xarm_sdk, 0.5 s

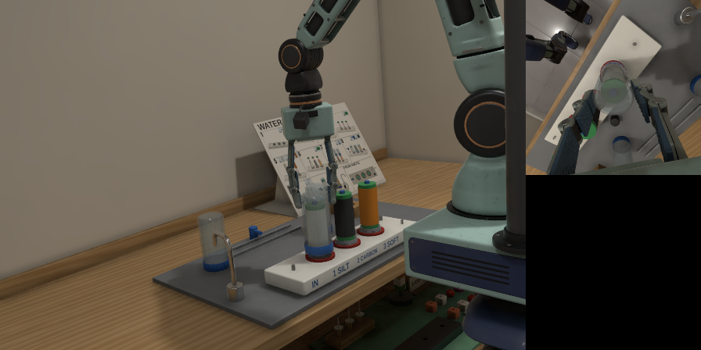R 375 57 1040, 0 -1 -100, 64 76 0, 56. Base. Camera -392 891 1353, 72 -66 -22, -69 -72 -11
arm.set_servo_cartesian([375.4, 57.0, 1040.1, -179.8, 0.3, 139.9])
arm.set_gripper_position(347)
base.move(0.0, 0.0, 0.0)

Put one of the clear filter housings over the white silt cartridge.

arm.set_servo_cartesian([376.6, 57.9, 1039.0, -180.4, 0.0, 97.8])
arm.set_gripper_position(294)
